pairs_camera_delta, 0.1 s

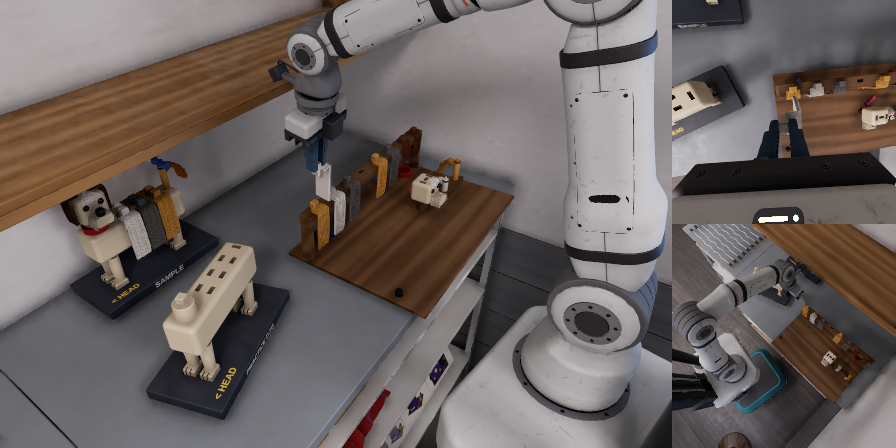R -36 -113 869, -4 66 75, 59 -59 55, 13. Base. Camera 699, -2 -80 -60

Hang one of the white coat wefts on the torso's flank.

position x=-22 y=+8 z=-18 rotation rx=+1.3 ry=-7.9 rz=-6.2 grip=-13 | base forward=+0 left=+0 turn_left=+0.0
